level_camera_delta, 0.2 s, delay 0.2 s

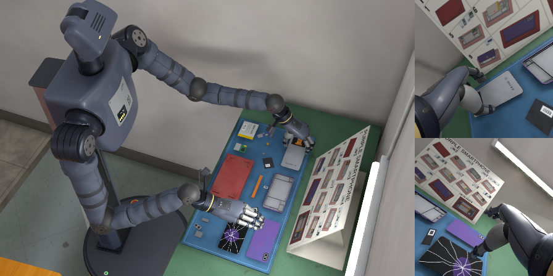R 60 1423 803, 44 90 -6, 86 -44 -25, 96, tips 15 -12 123, 21 106 124, 4 106 125, -13 107 122, -28 104 102. L 274 1497 1155, 0 100 0, -93 0 38, 68, tips 15 -5 125, 23 -88 126, 6 -88 126, -10 -40 66, -22 -39 60. Camera 1548, -4 78 63, 100 5 0

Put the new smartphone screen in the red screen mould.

R500500500t500500500 L501516500500500500499t500499499i500500500m500500500l500500499
